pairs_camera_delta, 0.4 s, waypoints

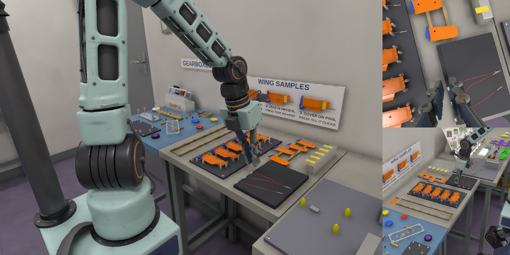R 184 92 724, 31 85 42, 65 14 -75, 13. Base. Camera 423, -7 -92 -38

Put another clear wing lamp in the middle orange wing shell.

position x=-4 y=+19 z=+11 rotation rx=-11.3 ry=+9.8 rz=-7.3 | base forward=+0 left=+0 turn_left=+0.0
